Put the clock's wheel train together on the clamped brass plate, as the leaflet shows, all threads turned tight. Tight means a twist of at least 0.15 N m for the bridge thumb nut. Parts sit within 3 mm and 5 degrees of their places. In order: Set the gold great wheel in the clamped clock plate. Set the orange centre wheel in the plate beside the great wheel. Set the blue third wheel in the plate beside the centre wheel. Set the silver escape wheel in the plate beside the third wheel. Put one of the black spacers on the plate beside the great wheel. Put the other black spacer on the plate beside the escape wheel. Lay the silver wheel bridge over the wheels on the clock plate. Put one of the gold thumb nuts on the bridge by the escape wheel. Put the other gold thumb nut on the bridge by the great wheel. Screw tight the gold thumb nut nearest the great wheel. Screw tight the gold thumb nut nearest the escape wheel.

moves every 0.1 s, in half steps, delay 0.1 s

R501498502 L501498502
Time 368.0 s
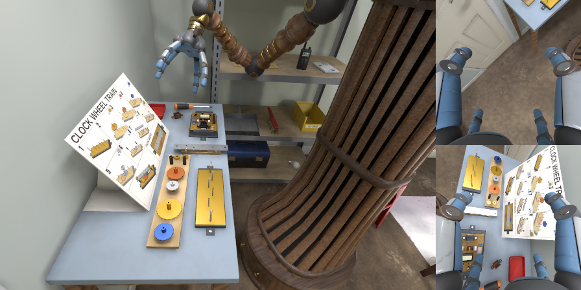C538 R468580450474575440416512552195t500390679i609500679m500609679r391500679e553593538 L579557248449586497492498600195t500610679i610500679m500390679r390500679e672580273

R501496502 L501496502
R501490502e500490500 L502488503e500490500
R503480500e502480499 L504478502e498480501
R504470502e502470499 L503470500e498472501
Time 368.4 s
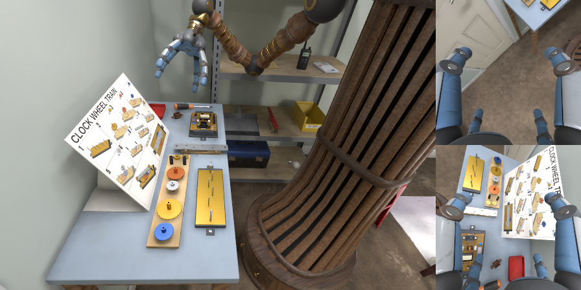C538 R468578450474575440416512552195t500390679i609500679m500609679r391500679e553590538 L579554248449586497492498600195t500610679i610500679m500390679r390500679e672578273

R502462503e499464498 L501462502e499464498
R501454502e494456502 L501452502e499454496
R501446502e491452504 L501446502e499450491
R501450502e494456502 L501452502e499456496
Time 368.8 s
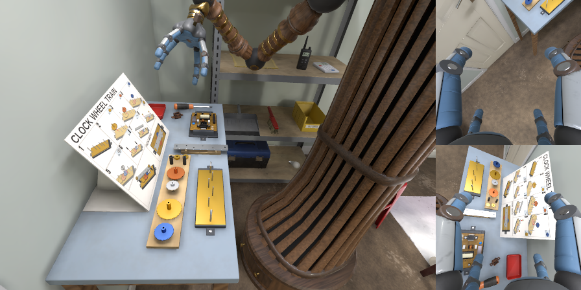C538 R468567450474575440416512552195t500390679i609500679m500609679r391500679e552581539 L579544248449586497492498600195t500610679i610500679m500390679r390500679e672568271

R501460502e499460498 L502460503e500460500
R501462502e502462499 L502460503e498462501
R501458502e500460500 L503458500e497460500
R503458500e498458501 L503458500e499458498
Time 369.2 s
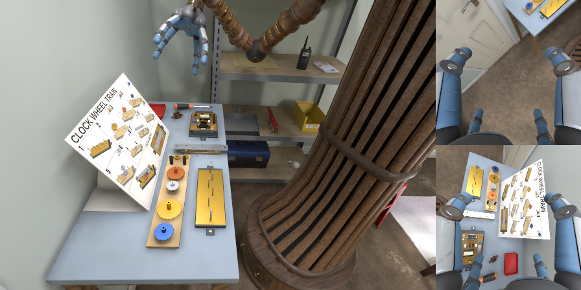C538 R468558450474575440416512552195t500390679i609500679m500609679r391500679e552571539 L579535248449586497492498600195t500610679i610500679m500390679r390500679e672559271

R503460500e500462500 L501460502e500460500
R501460502e499462498 L501458502e499460498
R501460502e499462498 L502460503e498462501
R502458503e500460500 L502458503e498460501
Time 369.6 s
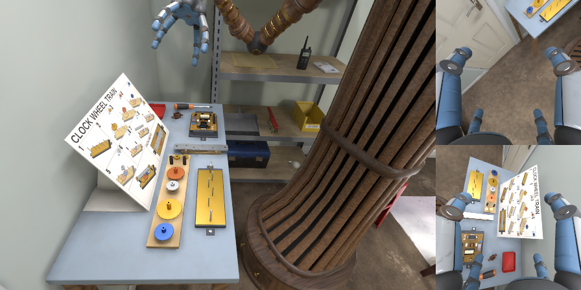C538 R468549450474575440416512552195t500390679i609500679m500609679r391500679e552563539 L579526248449586497492498600195t500610679i610500679m500390679r390500679e672550271

R502458503e500458500 L501456502e499458498
R501460502e500460500 L503460500e498460501
R503458500e498458501 L503458500e500460500
R503458500e498458501 L501456502e499458498
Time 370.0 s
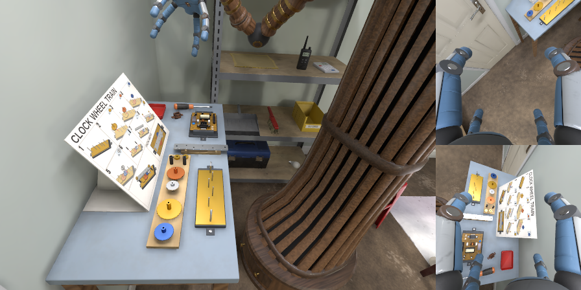C538 R468540450474575440416512552195t500390679i609500679m500609679r391500679e552553539 L579517247449586497492498600195t500610679i610500679m500390679r390500679e672540271

R501460502e499460498 L502460503e498460501
R501460502e500462497 L502460503e498462501
R502458503e499460498 L502456503e499460498
R502458503e498460501 L501458502e499460498
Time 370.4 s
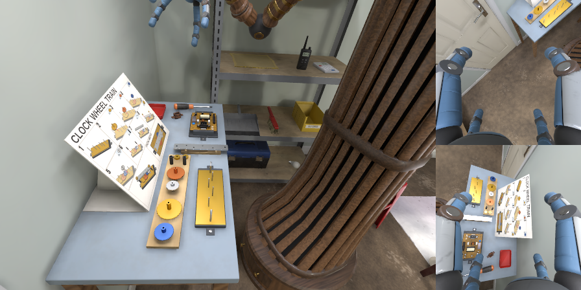C538 R468531450474575440416512552195t500390679i609500679m500609679r391500679e552544539 L579508248449586497492498600195t500610679i610500679m500390679r390500679e672531272

R501460502e500460500 L501460502e500462500
R501464502e503462498 L503464500e500464503
R501470502e507466495 L504470502e499470508
R504478502e505476497 L502478503e499478506
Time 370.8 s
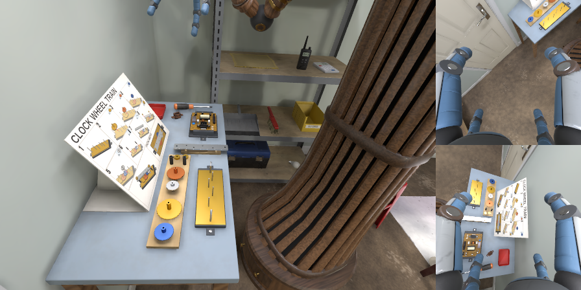C538 R468523450474575440415512552195t500390679i609500679m500609679r391500679e553536539 L579500247449586497492498600195t500610679i610500679m500390679r390500679e672523272

R504488502e502490499 L502488503
hold
L501496502
hold
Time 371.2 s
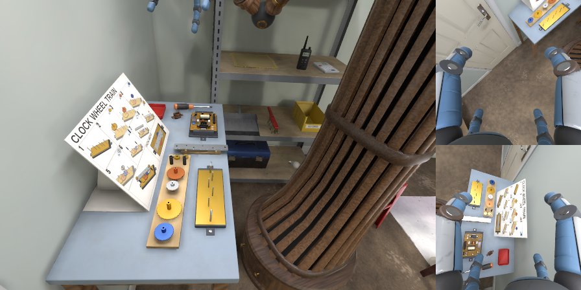C538 R468522450474575440416512552195t500390679i609500679m500609679r391500679e553535538 L579499248449586497492498600195t500610679i610500679m500390679r390500679e672522273

hold
R502500499
R504510488504494502500t500506500i494500500m500494500r506500500
R503522473509490506500t500512500i489500500m500489500r511500500
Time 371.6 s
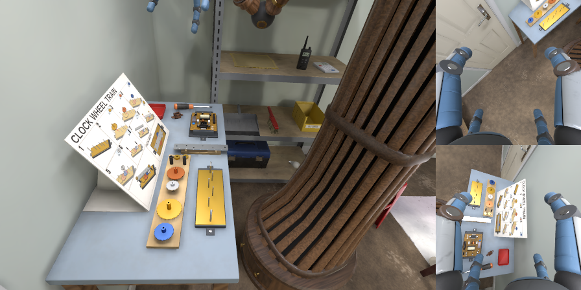C538 R468523449475576440414511551195t500392679i608500679m500608679r392500679e552535538 L579499248449586497492498600195t500610679i610500679m500390679r390500679e672522273

R502534457513486508500t500511500i489500500m500489500r511500500
R502542447516482508500t500508500i489500500m500489500r511500500
R504548443519480509500t500505500i489500500m500489500r511500500e466494487
R506548442517482507500t500505500i489500500m500489500r511500500e465492485
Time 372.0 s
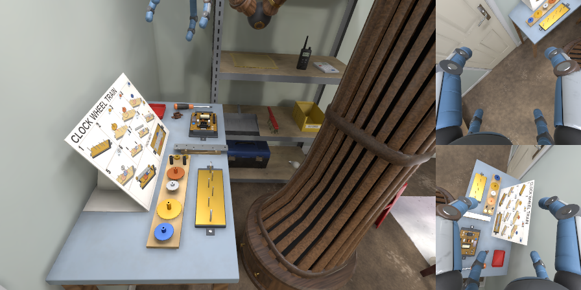C538 R468533438477581446408500539167t500405679i592500679m500592679r408500679e546534535 L579499247449586497492498600195t500610679i610500679m500390679r390500679e672522273

R507548444515482507500t500506500i489500500m500489500r511500500e464496481
R506548442515482507500t500507500i489500500m500489500r511500500e464498477
R504548443515482507500t500508500i489500500m500489500r511500500e462498473
R503546446512482506500t500508500i489500500m500489500r511500500e465498475
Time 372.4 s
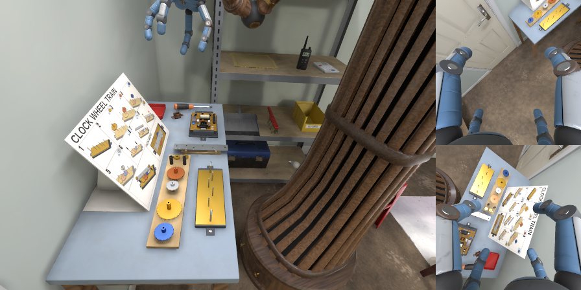C538 R469544425480586454404492526145t500414679i579500679m500579679r421500679e538534530 L579499247449586497492498600195t500610679i610500679m500390679r390500679e672522273

R504528468508490504500t500509500i489500500m500489500r511500500
Rt500509500i489500500m500489500r511500500
Rt500509500i488500500m500488500r512500500
R502498506t500509500i488500500m500488500r512500500
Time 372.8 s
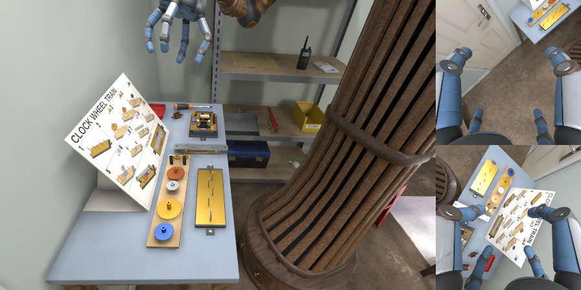C538 R469548420481588456403489521120t500425679i565500679m500565679r435500679e535533528 L579499247449586497492498600195t500610679i610500679m500390679r390500679e672522273

Rt500510500i488500500m500488500r512500500
R501500502t500512500i487500500m500487500r513500500
Rt500512500i487500500m500487500r513500500
R500500500t500513500i487500500m500487500r513500500
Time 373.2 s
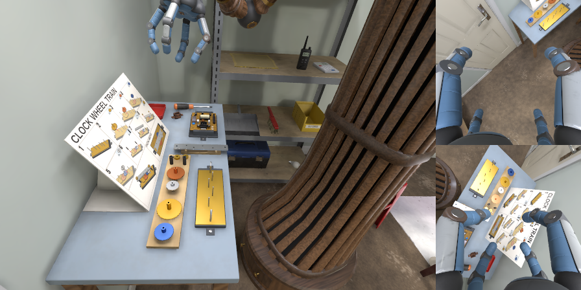C538 R469548420481588456403489521090t500440679i550500679m500550679r450500679e536533528 L579499247449586497492498600195t500610679i610500679m500390679r390500679e672522273

R497500500500498500500t500513499i487500499m500487499r513500499
R493500497t500513499i487500499m500487499r513500499
R491502494500496503500t500513500i487500500m500487500r513500500e491504487
R489504491501496504500t500512500i488500500m500488500r512500500e490506483
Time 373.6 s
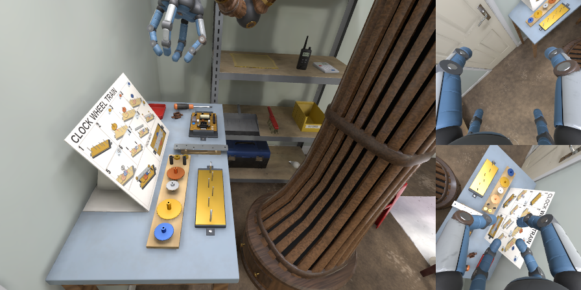C538 R467549419481588456402489519058t500456679i534500679m500534679r466500679e534534527 L579499247449586497492498600195t500610679i610500679m500390679r390500679e672522273

R485504486502496503500t500512500i488500500m500488500r512500500e486504480
R483504483502494503500t500512500i494500500m500494500r506500500e482502478
R482508481502492503500t500512500i495500500m500495500r505500500e483504476
R478508479503492505500t500504500i497500499m500497499r503500499e480506472
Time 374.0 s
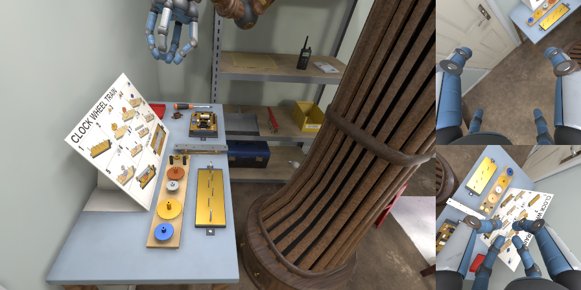C538 R463550415481588456402486514032t500472679i524500679m500524679r476500679e531534522 L579499247449586497492498600195t500610679i610500679m500390679r390500679e672522273

R475510476502492506500t500506496i486500494m500487494r513500494e478506469
R478512472502490506500t500504500i499500500m500499500r501500500e479506466
R476512470503488505500t500504499i495500498m500495498r505500498e478506462
R477514467505488507500t500508496i490500494m500490494r510500494e478506459
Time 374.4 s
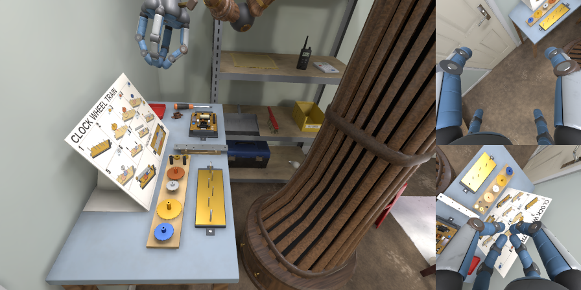C538 R457553408482589457402483506021t500478678i518500677m500518677r482500677e526535514 L579499247449586497492498600195t500610679i610500679m500390679r390500679e672522273

R476518463505488507500t500501501i504500502m500504502r496500502e479506456
R477520460505488507500t500501500i500500501m500499500r501500500e479506453
R480522458505486507500t500503499i495500498m500495498r505500498e480508451
R483526456506486505500t500498501i505500502m500505502r495500502e480508448
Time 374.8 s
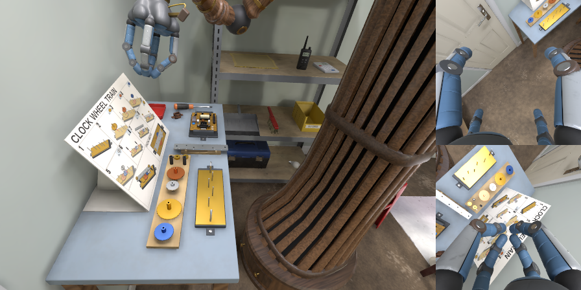C538 R452558399483590459402479494013t500481676i514500676m500514675r486500675e521537504 L579499247449586497492498600195t500610679i610500679m500390679r390500679e672522273

R485528454506484505500t500497503e483508446
R486530453505484504500t500496503e487508443
R490532451505484504500e488510442
R494534450506482505500e488510442
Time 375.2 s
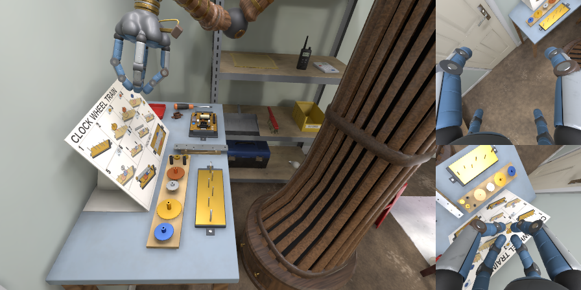C538 R449565388486591462405477481023t500478679i521500679m500521678r479500678e518539492 L579499247449586497492498600195t500610679i610500679m500390679r390500679e672522273

R499538450508482504500e492508440
R503540449508482504500e494508440
R507544448508480504500e497508441
R511546450508480501500e500508438
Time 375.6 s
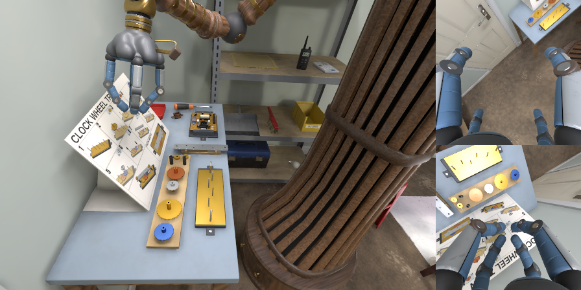C538 R449575376490593466409477465023t500478679i521500679m500521678r479500678e516540479 L579499247449586497492498600195t500610679i610500679m500390679r390500679e672522273

R515546452508482501500e503508439
R516546454508482501500e506508442
R519546457508484501500e507506444
R518544463510488503500e508506445
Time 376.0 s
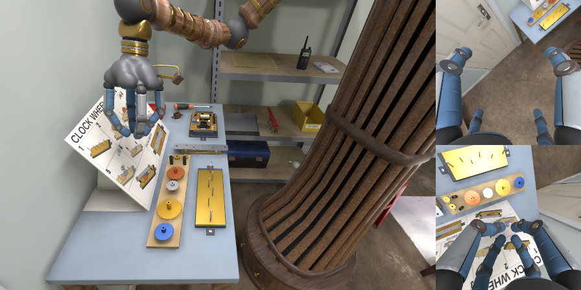C538 R452586365495596472415481451023t500478679i521500679m500521678r479500678e517542466 L579499247449586497492498600195t500610679i610500679m500390679r390500679e672522273

R516542467511490502500e509506447
R515540470510490500500e509504447
R518540473510492500500e511504450
R520540476510492503500e512504455
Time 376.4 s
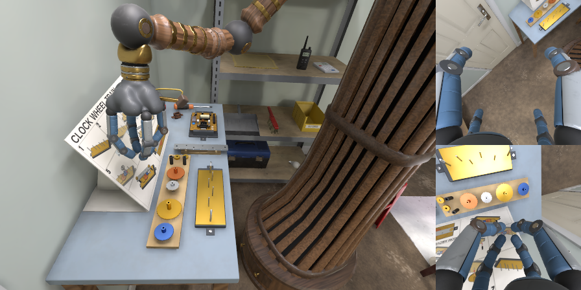C538 R455595357497598480419485443023t500478679i521500679m500521678r479500678e520543455 L579499247449586497492498600195t500610679i610500679m500390679r390500679e672522273

R521538478510492503500e514504458
R523536481510492500500e514502458
R524536483510494500500e513502459
R524536485510494500500e513502464
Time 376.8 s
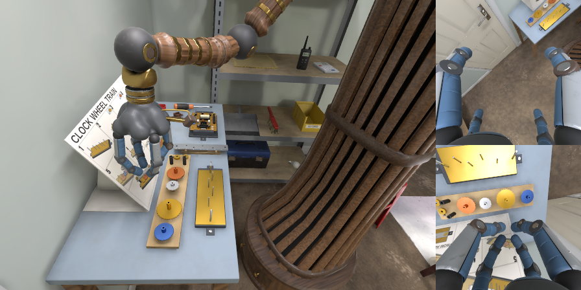C538 R460604353497599487423490437023t500478679i521500679m500521678r479500678e523544446 L579499247449586497492498600195t500610679i610500679m500390679r390500679e672522273

R526534489509492499500e513502466
R526530491507492500500e514502471
R524528493507494500500e512500472
R523526494507494500500e510498473
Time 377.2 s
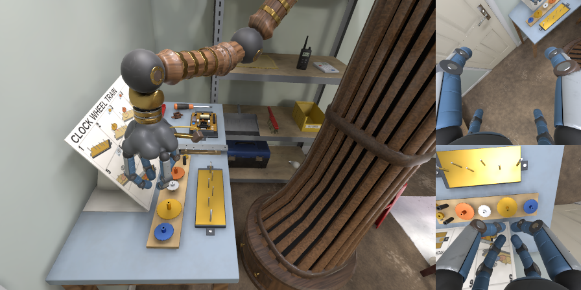C538 R466612350499600494427495432023t500478679i521500679m500521678r479500678e527545440 L579499247449586497492498600195t500610679i610500679m500390679r390500679e672522273

R521522495507494500500e510500476
R519518496504496499500e508500480
R518516497504496499500e507498483
R514512500504496499500e506498484
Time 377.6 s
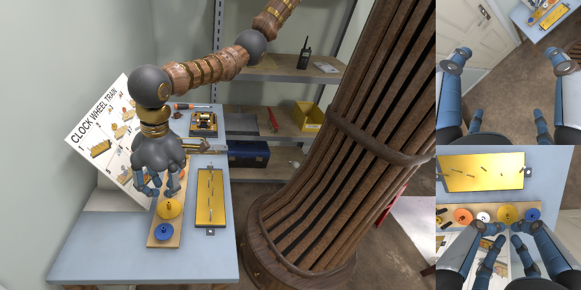C538 R470617349500600498429499429023t500478679i521500679m500521678r479500678e529546436 L579499247449586497492498600195t500610679i610500679m500390679r390500679e672522273

R511510502
R508506501
R506502501500498500500
hold
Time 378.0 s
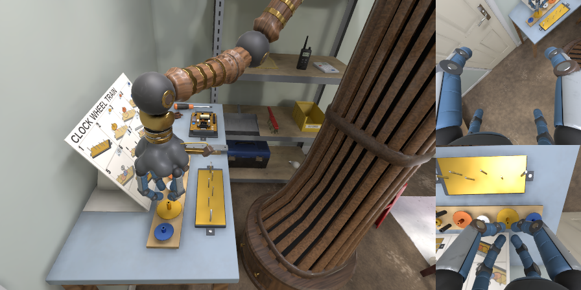C538 R471619348500600500430500428023t500478679i521500679m500521678r479500678e530546436 L579499247449586497492498600195t500610679i610500679m500390679r390500679e672522273

hold
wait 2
R502496503
R502496506
hold
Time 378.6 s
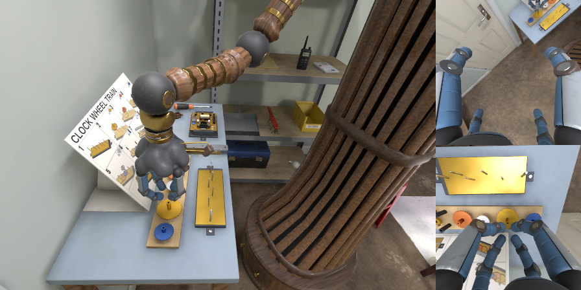C538 R471618349500600500430500428023t500478679i521500679m500521678r479500678e530546436 L579499247449586497492498600195t500610679i610500679m500390679r390500679e672522273

R502498503
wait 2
R501506502
R502516503
R502528503501500502500
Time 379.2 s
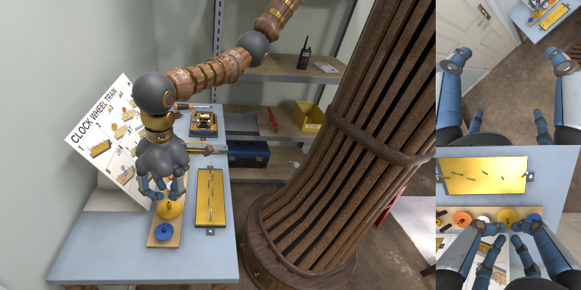C538 R471620349500600500430500428023t500478679i521500679m500521678r479500678e530547436 L579499247449586497492498600195t500610679i610500679m500390679r390500679e672522273

R501536504
R501540504
R500540503
R501532502
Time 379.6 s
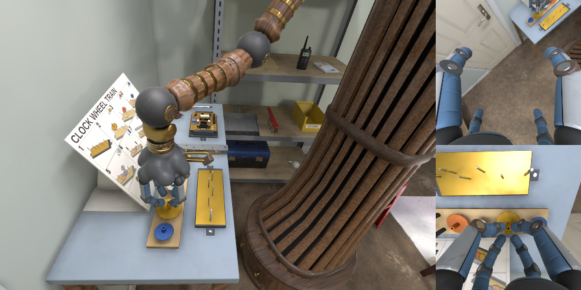C538 R471628349500600501430500428023t500478679i521500679m500521678r479500678e531546434 L579499247449586497492498600195t500610679i610500679m500390679r390500679e672522273

R502520503
R502510503
hold
hold
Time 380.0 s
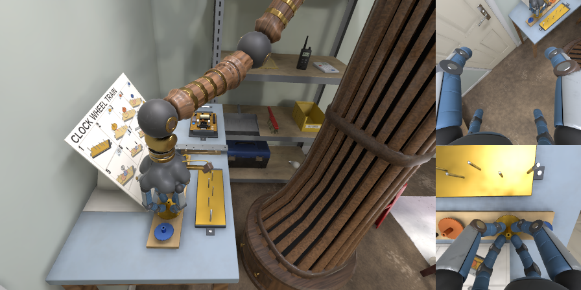C538 R471633349500600500430500428023t500478679i521500679m500521678r479500678e531546434 L579499247449586497492498600195t500610679i610500679m500390679r390500679e672522273

Rt500502500i499500500
Rt500506500i495500500m500496500r504500500
hold
Rt500506500i495500500m500496500r504500500
Rt500506500i495500500m500495500r505500500
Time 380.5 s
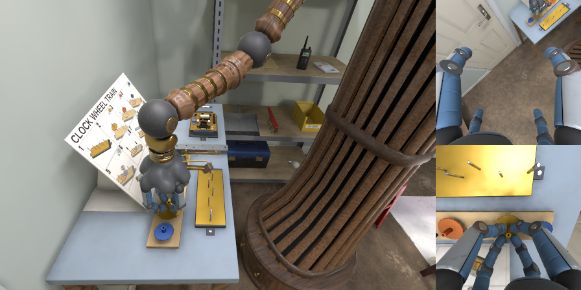C538 R471633349500600500430500428015t500484679i517500679m500518679r482500679e531546434 L579499247449586497492498600195t500610679i610500679m500390679r390500679e672522273

Rt500506500i495500500
R501498502500498500500t500502500i495500500m500495500r505500500
R501494502t500500499i499500500m500500499r505500500
R501472502t500505497i495500497m500496498r503500498
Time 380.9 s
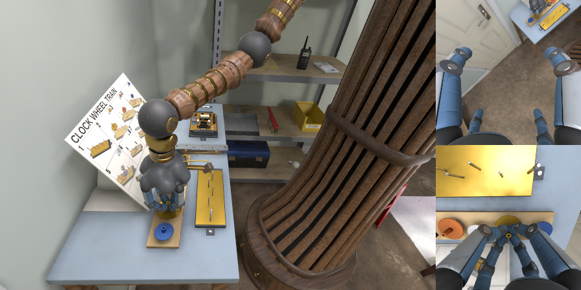C538 R472632349500600500431500428009t500487680i514500680m500516680r485500680e531546434 L579499247449586497492498600195t500610679i610500679m500390679r390500679e672522273

R502446503t500510495i490500493m500491494r508500494
R512424504t500512494i485500491m500485492r513500491
R529416506t500511494i484500491m500483491r515500491
R559438510i485500492r514500492
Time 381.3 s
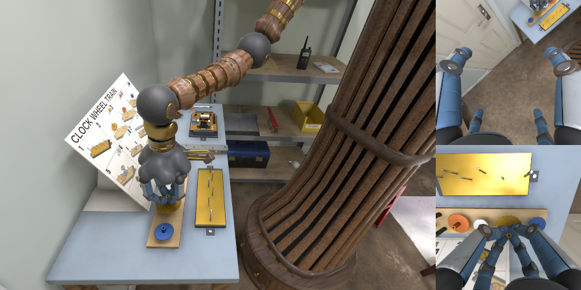C538 R473620349499600500431500428006t500489679i512500678m500516679r487500678e533548437 L579499247449586498492498600195t500610679i610500679m500390679r390500679e672522273

R588472514
R602496516r514501492
R599506515502498499500
R571516511
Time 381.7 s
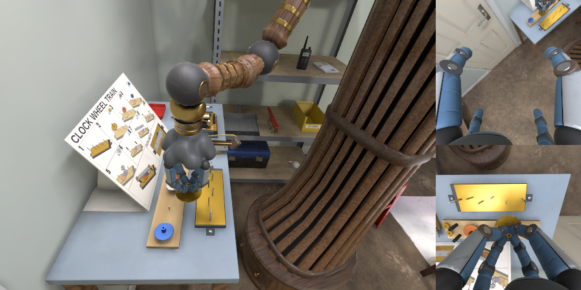C538 R492614352499600500431499427006t500489679i512500679m500515679r487500678e546557443 L579499247449586498492498600195t500610679i610500679m500390679r390500679e672522273

R539522507
R515514504
R505504504
hold
